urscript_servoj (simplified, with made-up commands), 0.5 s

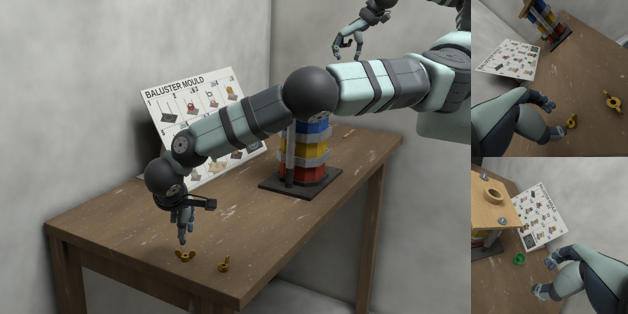R joints 156 71 54 122 70 -12 -56, 433 -291 322, 0 0 -100, 94 34 0, 38, tips 12 14 105, 20 64 105, 5 64 106, -8 34 55. L joints 103 63 35 57 21 -59 -129, 477 482 67, 2 -4 -100, -45 89 -5, 34, tips 13 -16 104, 20 -62 106, 5 -63 105, -8 -34 56. Torso joints 751. Base. Camera -103 1221 598, 49 -79 -36, -85 -53 0
right: servoj([2.7185, 1.2427, 0.9417, 2.1365, 1.2167, -0.2086, -0.9790])
right: rq_move(135)
right: set_thumb([0.012, 0.014, 0.105])
right: set_index([0.020, 0.064, 0.105])
right: set_middle([0.005, 0.064, 0.106])
right: set_ring([-0.008, 0.034, 0.055])
left: servoj([1.7954, 1.1045, 0.6161, 0.9971, 0.3616, -1.0305, -2.2568])
left: rq_move(147)
left: set_thumb([0.013, -0.016, 0.104])
left: set_index([0.020, -0.062, 0.106])
left: set_middle([0.005, -0.063, 0.105])
left: set_ring([-0.008, -0.034, 0.056])
set_torso([0.751])
set_base([0.000, 0.000, 0.0000])

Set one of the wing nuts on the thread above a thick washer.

right: servoj([2.7177, 1.2417, 0.9416, 2.1359, 1.2160, -0.2089, -0.9786])
right: rq_move(134)
right: set_thumb([0.013, 0.014, 0.105])
left: servoj([1.7515, 1.1029, 0.6381, 0.9876, 0.3292, -1.0192, -2.2445])
left: set_thumb([0.013, -0.015, 0.105])
left: set_middle([0.005, -0.063, 0.106])
left: set_ring([-0.008, -0.034, 0.055])
set_base([0.000, 0.000, 0.0002])
